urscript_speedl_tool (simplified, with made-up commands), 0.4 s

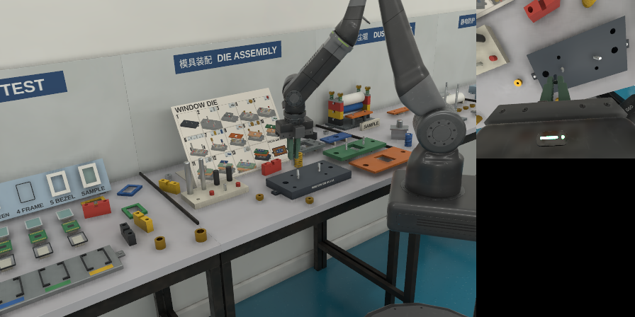R 145 483 1276, -4 99 10, 96 1 29, 9. Base. Camera 600, -2 35 94, 100 7 0

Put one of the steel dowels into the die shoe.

speedl(in_tool([-0.008, 0.191, 0.013, -0.02, 0.00, 0.15]), a=5)
rq_move(255)
set_base([0.000, 0.000, 0.000])
